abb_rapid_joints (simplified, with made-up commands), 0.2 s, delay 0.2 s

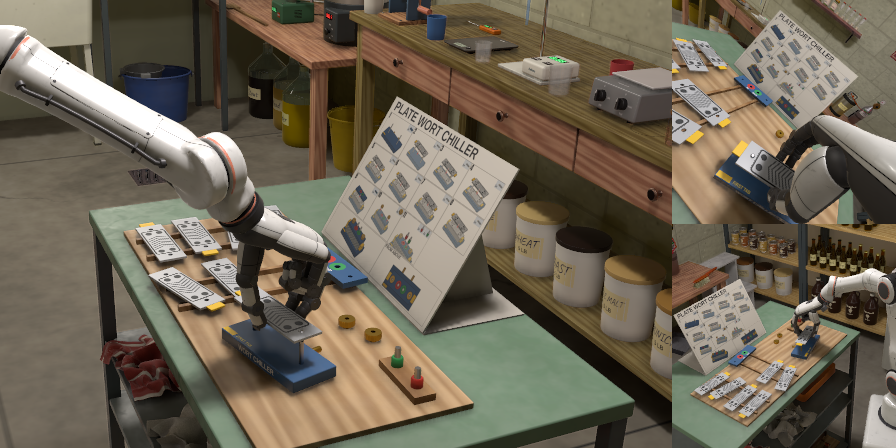R joints 48 13 106 27 45 -78, 524 -365 96, -1 1 -100, 99 -13 -1, 45, tips 21 34 176, 33 100 178, 9 100 178, -14 61 79, -31 59 72. Torso joints 459. Base. Camera -363 -1322 806, 66 63 -40, 70 -72 3
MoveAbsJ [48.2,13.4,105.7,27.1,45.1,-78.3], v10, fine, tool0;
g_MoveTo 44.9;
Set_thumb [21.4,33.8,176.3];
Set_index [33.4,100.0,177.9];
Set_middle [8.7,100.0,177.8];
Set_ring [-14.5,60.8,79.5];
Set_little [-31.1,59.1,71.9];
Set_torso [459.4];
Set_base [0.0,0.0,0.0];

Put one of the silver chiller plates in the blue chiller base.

MoveAbsJ [48.2,13.6,106.0,27.6,44.7,-78.7], v10, fine, tool0;
g_MoveTo 30.5;
Set_thumb [24.0,65.0,167.7];
Set_index [31.7,84.2,174.0];
Set_middle [8.1,84.2,172.8];
Set_ring [-14.4,60.5,79.5];
Set_little [-30.4,58.8,72.2];
Set_base [0.0,-0.1,0.0];
